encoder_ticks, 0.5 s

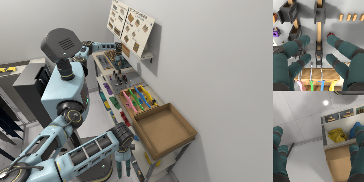R joints 47 117 -38 136 -69 85 117, 290 -374 215, 0 0 -100, 0 100 0, 112, tips 19 -66 131, 19 66 131, -19 66 131, -19 -66 131. L joints 81 90 -89 70 -71 83 -6, 391 581 103, 7 -26 -96, 96 27 0, 26, tips 19 21 131, 19 -21 131, -19 -21 131, -19 22 131. Torso joints 682. Base. Camera 260 -618 874, 20 71 -67, 98 -20 7
2579,3380,1611,3599,1262,3011,3375,112,19,-66,131,19,66,131,-19,66,131,-19,-66,131,2968,3067,1030,2847,1235,2995,1983,26,19,21,131,19,-21,131,-19,-21,131,-19,22,131,682,0,0,2048

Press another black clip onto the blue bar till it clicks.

2579,3381,1611,3599,1262,3011,3376,112,19,-66,131,19,66,131,-19,66,131,-19,-66,131,2945,3045,1021,2780,1245,2979,1933,26,19,21,131,19,-21,131,-19,-22,131,-19,21,131,682,0,0,2048
